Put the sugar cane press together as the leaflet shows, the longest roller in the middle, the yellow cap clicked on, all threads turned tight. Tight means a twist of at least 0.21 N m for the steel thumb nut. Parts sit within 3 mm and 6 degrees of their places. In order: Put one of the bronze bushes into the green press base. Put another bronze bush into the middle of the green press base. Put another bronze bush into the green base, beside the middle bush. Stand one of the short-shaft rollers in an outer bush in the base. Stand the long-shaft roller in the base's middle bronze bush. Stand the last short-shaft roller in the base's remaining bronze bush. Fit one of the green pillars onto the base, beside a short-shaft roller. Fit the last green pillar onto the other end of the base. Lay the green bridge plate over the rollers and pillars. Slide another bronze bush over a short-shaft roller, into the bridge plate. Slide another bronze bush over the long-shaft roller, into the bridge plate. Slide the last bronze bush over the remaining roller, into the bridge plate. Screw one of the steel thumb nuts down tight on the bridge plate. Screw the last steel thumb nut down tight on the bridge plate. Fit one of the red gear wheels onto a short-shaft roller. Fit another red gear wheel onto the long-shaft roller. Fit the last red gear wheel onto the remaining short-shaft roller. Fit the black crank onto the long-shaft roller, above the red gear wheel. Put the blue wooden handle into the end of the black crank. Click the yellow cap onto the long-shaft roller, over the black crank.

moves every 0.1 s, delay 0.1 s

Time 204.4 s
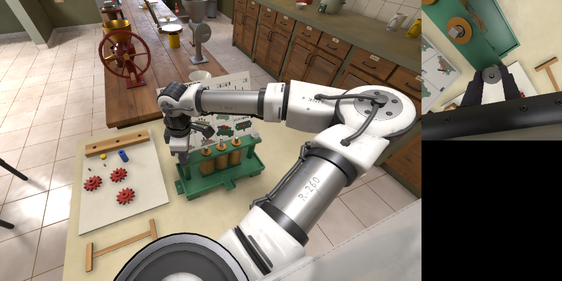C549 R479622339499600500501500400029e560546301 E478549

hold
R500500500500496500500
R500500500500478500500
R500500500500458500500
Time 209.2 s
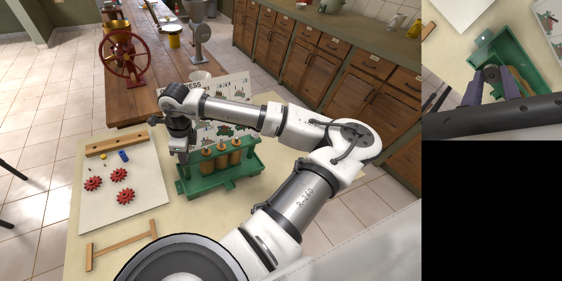C549 R480622339499600500517500599029e563565304 E478549

R501500501499556500500
R501500501499556500500
R501500501499556500500
R501500501499556500500
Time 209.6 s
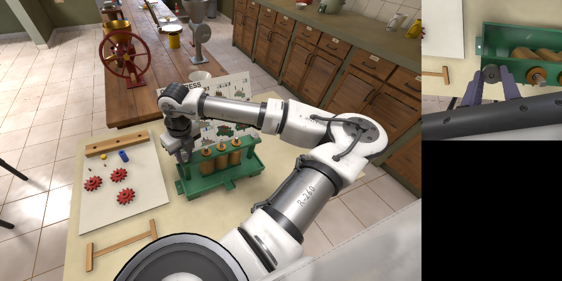C549 R480622339499600500582501558029e563561303 E478549

R501500501499556500500e498490499
R501500501500556500500
R501500501500557500500
R501500501500557500500e498491499
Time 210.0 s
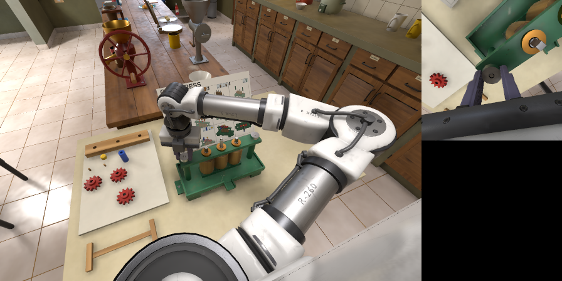C549 R479622339499600500599501483029e562557303 E478549

R501500501500556500500
R501500501499556500500
R501500501499556500500
R501500501500556500500
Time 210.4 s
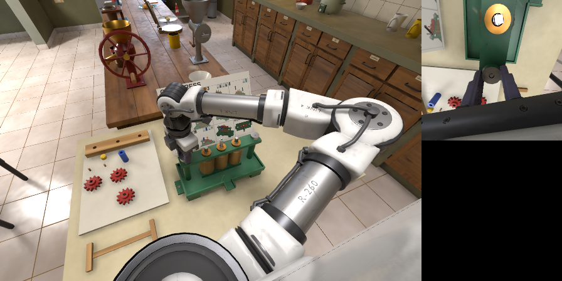C549 R479622339499600500557500418029e562552302 E478549

R501500501500552500500
R501500501500534500500
R501500500500514500500
hold
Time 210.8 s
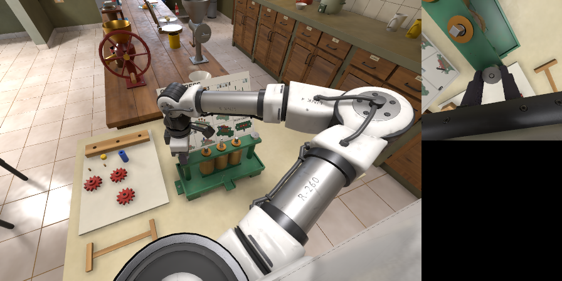C549 R479622339499600500502500400029e560547301 E478549

hold
R501500500500500500510
hold
hold
hold
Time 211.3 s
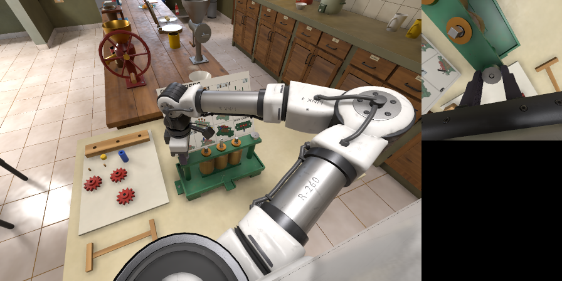C549 R480622339499600500501500400038e560546301 E478549

R500500500500496500500
R500500500500477500500e502510502
R500500500500457500500
R500500501500445500500
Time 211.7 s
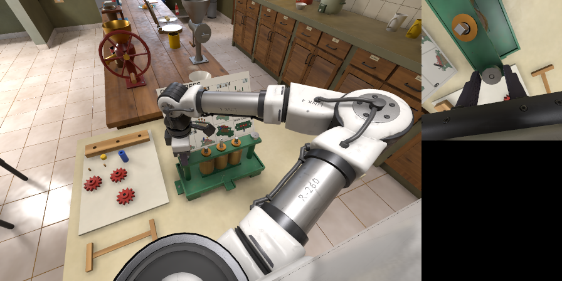C549 R480622339499600500521500402039e561548301 E478549

R500500501500443500500
R500500500501443500500
R500500500501443500500
R500500500501442499500
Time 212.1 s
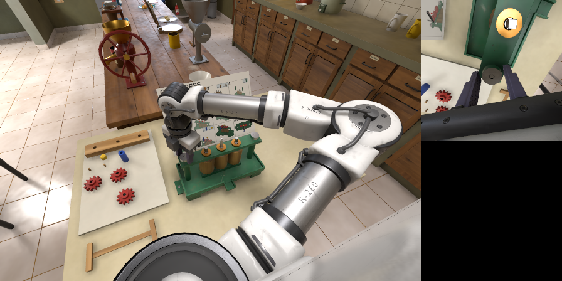C549 R480622339499600500585501447039e562553302 E478549

R500500500500442499500
R500500499500443500500
R500500500500443500500e502515502
R500500500500443500500
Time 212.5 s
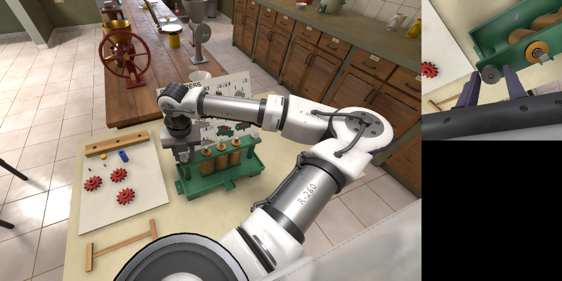C549 R480622339499600500597501524039e563558303 E478549

R500501500500443500500
R500500500500443500500
R500500500501442500500
R500500500501442500500
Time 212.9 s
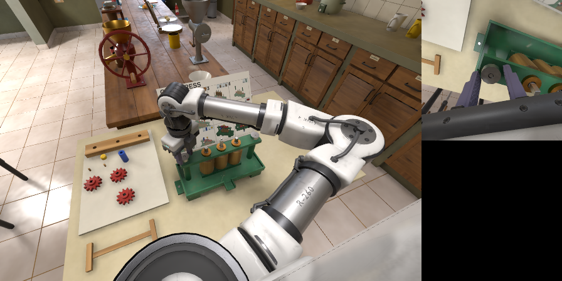C549 R480622339500600500550500587039e563563304 E478549

R500500500500443500500
R500500500500443500500
R500500500500443500500
R500500500500443500500
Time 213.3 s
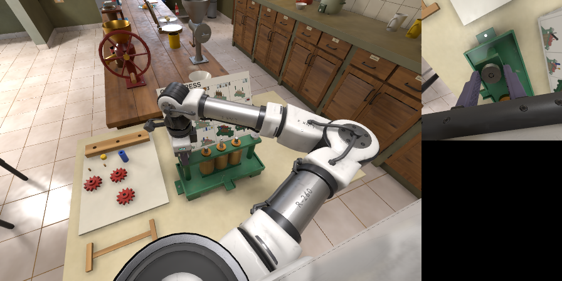C549 R480622339499600500472500596039e563566304 E478549

R500500500500443500500
R500500500500443500500
R500500500501443500500
R500500500501442500500
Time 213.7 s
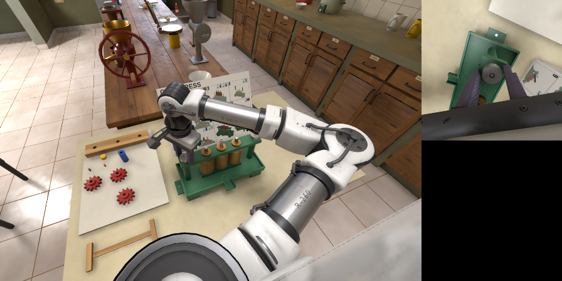C549 R480622339499600500411499546039e563569304 E478549

R500500500500442500500
R500500500500443499500
R500500500500447500500
R500500500500465500500
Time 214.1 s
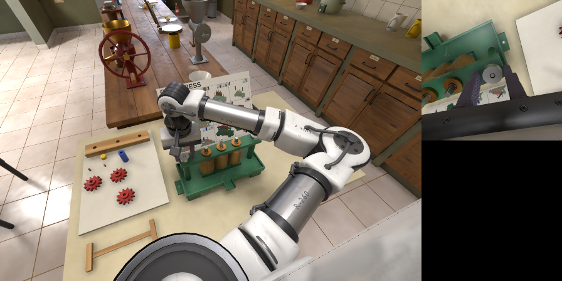C549 R480622339500600500405500468039e563571305 E478549

hold
hold
R500500500500500500500
hold
hold
R500500500500500500485
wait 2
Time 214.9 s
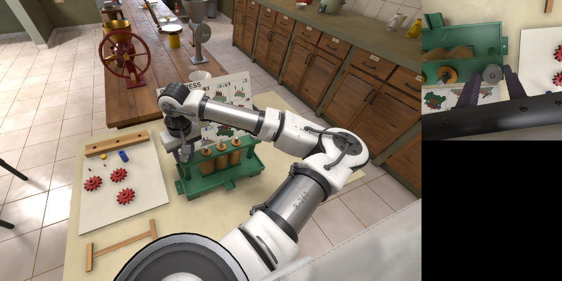C549 R480622339499600500414499449039e563572305 E478549

hold
hold
hold
R501500500500504500500
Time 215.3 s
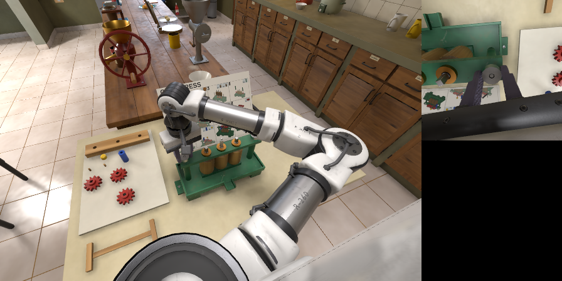C549 R479622339499600500414499448031e563572305 E478549

R501500500500523500493e501501499
R501500500500543499500
R501500500500555500500
R501500500500558500500
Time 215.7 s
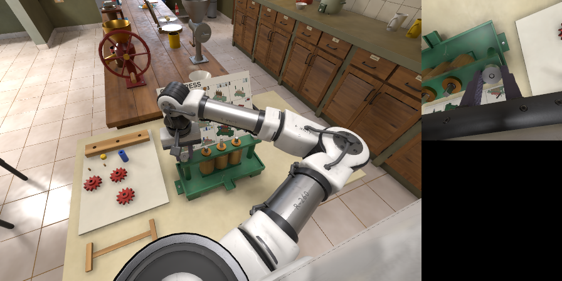C549 R479622339499600500401499485030e563571305 E478549

R501500500500558500500e500494499
R501500500500558500500
R501500500499558500500
R501500500499558500500
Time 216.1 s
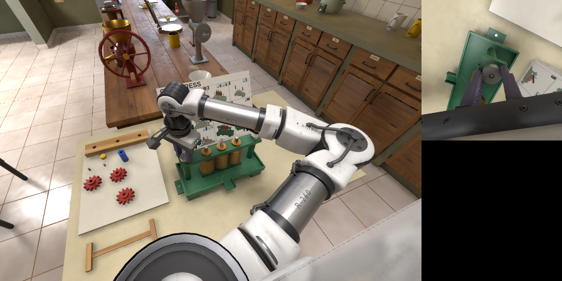C549 R479622339499600500421499561030e563569304 E478549

R501500500499558500500e501495499
R501500500500558500500
R501500500500558499500
R501500500499558499500
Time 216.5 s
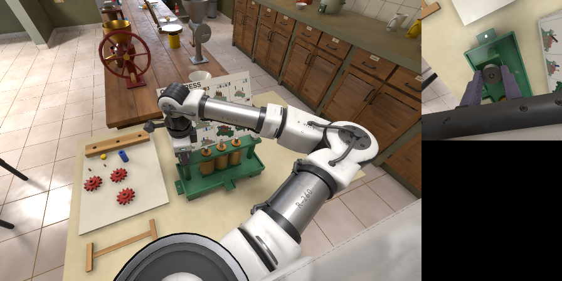C549 R479623339499600500489500599030e563567304 E478549

R501500500499558500500
R501501500500558500500e501493498
R501501500500557500500
R501500501499557500500
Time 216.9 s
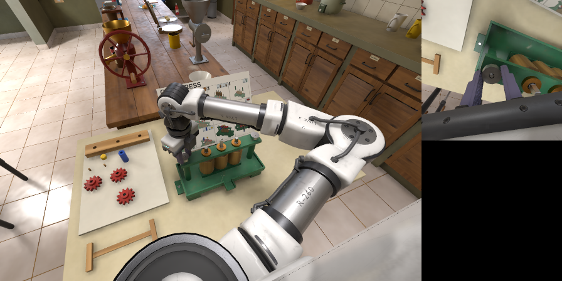C549 R479622339499600500564500577030e563563304 E478549

R501500501499558500500
R501500501500558500500
R501500501500558500500e498491499
R501500501500558500500
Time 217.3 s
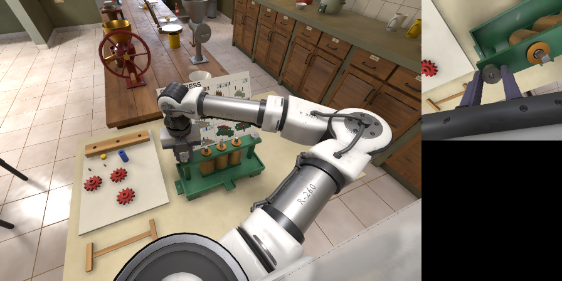C549 R479622339499600500600501507030e563558303 E478549

R501501501500558500500
R501501501500558500500
R501501501500558500500
R501501501500558500500e498489498
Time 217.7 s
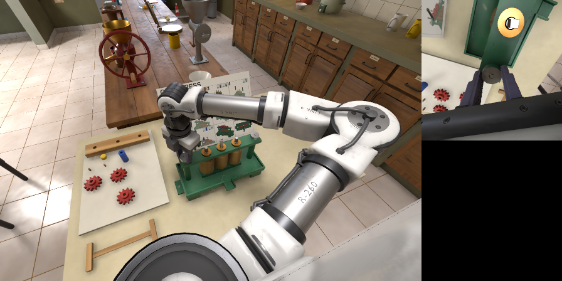C549 R479623339499600500574501433030e562554302 E478549

R501501500500558500500
R501500500499554500500
R501500500499536500500
hold
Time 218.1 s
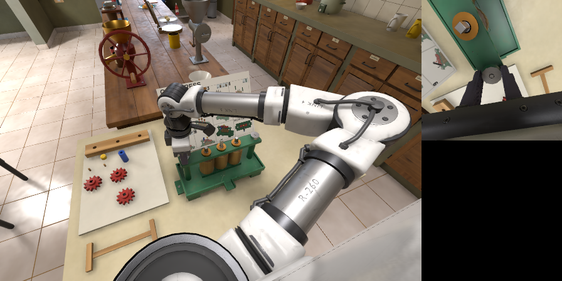C549 R479622339499600500507500400030e561549301 E478549

R501500500500503499500
hold
hold
R501500500500500500510
R501500500500500500508
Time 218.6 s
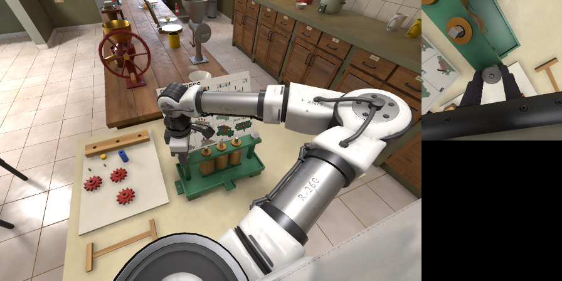C549 R480622339499600500501500400030e561548301 E478549

hold
hold
R500501500500496500500
R500501500500478500500
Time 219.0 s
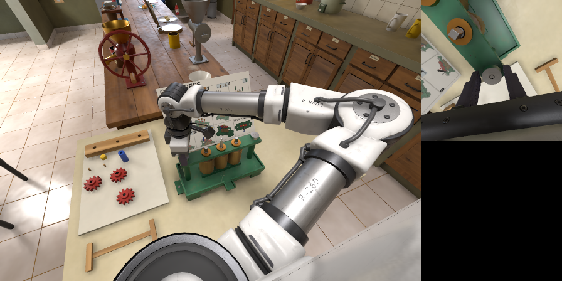C549 R480622339499600500502500400038e561548301 E478549

R500500500500458500500
R500499501500447500500
R500500500501445500500
R500500500501444500500e503515502
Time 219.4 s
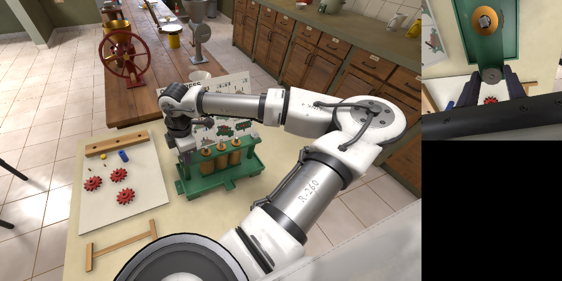C549 R480623339499600500556500417038e561551302 E478549

R500500500501444500500
R500500500500444499500
R500500500500444499500
R500500500500444500500
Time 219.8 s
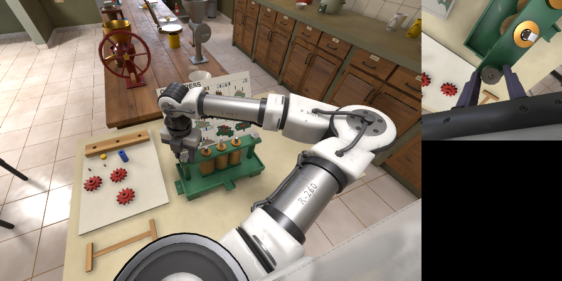C549 R480623339500600500598500481038e562556302 E478549

R500500500500444500500
R500500500501444500500
R500500500501444500500
R500501500500445500500
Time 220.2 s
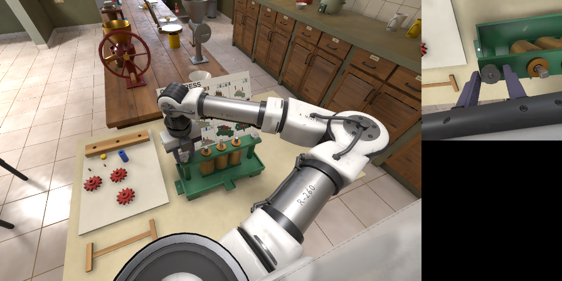C549 R480622339500600500583500556038e563560303 E478549

R500500500500445500500
R500500500500444500500e500512502
R500500500500444500500
R500500500500444500500
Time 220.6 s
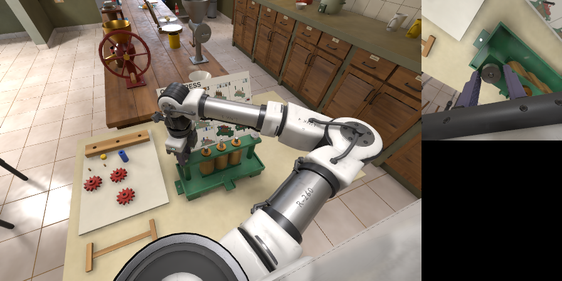C549 R480623339499600500519500598038e563564304 E478549

R500500500500444500500
R500500500500444500500
R500500500501444500500
R500500500501444500500
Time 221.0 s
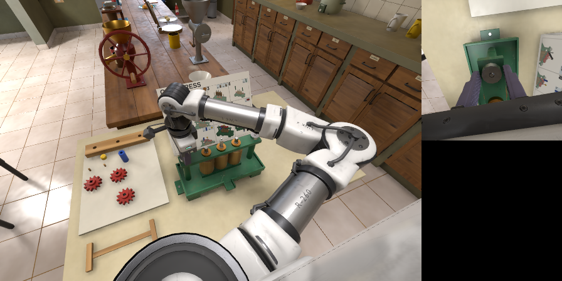C549 R480623339499600500444500583038e563568304 E478549

R500500500500444500500
R500500500500445500500
R500500500500448500500
R500500500500466500500
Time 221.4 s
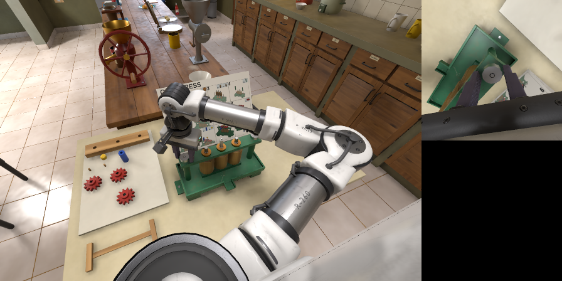C549 R480623339499600500402499520038e563570304 E478549

R500500500500486500500
hold
hold
R500500500500500500485
hold
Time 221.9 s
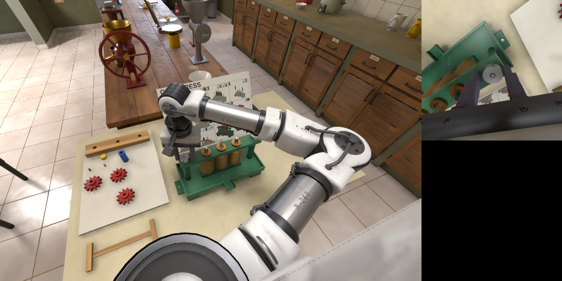C549 R480623339499600500400499499038e563571304 E478549

hold
hold
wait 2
R501500500500504499500
R501500500500522499500
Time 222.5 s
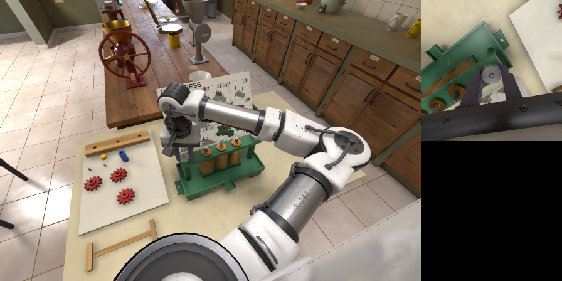C549 R479623339499600500400499498030e563571304 E478549

R501500500500542500500e499498500
R501500500500554500500
R501500500499556500500
R501500500499556500500
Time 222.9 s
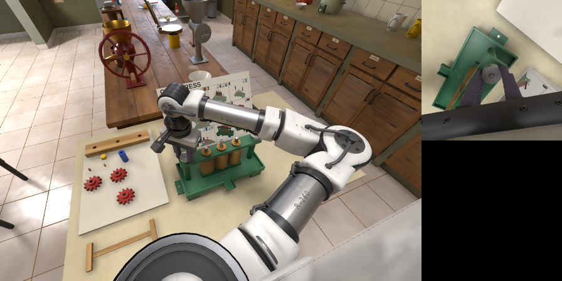C549 R479623339499600500411499545030e563570304 E478549

R501500500500556500500
R501500500500556499504
R501500500500556500500e500495499
R501500500500556500500
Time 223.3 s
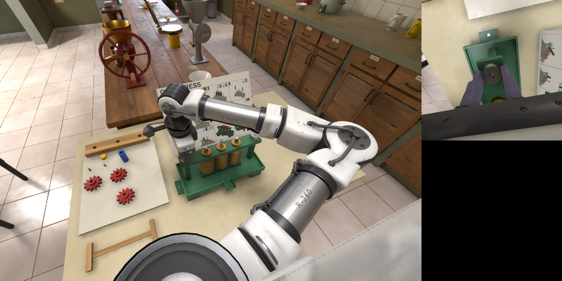C549 R480623339499600500469500595030e563566304 E478549

R501500500499556500500
R501500500499556500500
R500501501499556500500
R500501501500556500500e498492500
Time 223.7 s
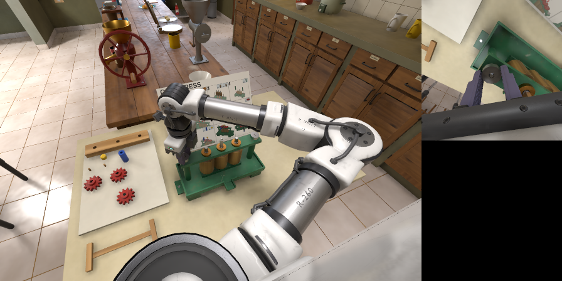C549 R480623339499600500545501589030e563564304 E478549

R501501501500556500500
R501500501500556500500
R501500501500556500500
R501501501500556500500e498490499
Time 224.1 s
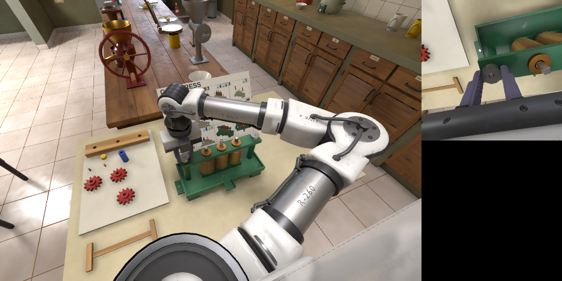C549 R480623339499600500595501531030e563560303 E478549

R501501501499556500500
R501501501499556500500
R501501501500556499500e499491499
R501501501500556499500
